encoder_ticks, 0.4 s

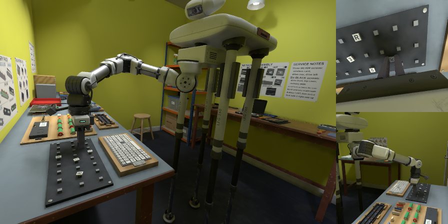R joints 52 104 -107 104 -80 70 -132, 735 -23 16, 0 0 -100, 1 -100 0, 14. Torso joints 607. Base. Camera 803 602 284, -59 -78 -21, -81 59 8
2641,3226,830,3236,1134,2848,548,14,607,0,0,2048

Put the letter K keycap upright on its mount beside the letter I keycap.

2662,3268,854,3288,1163,2851,722,10,607,0,0,2048
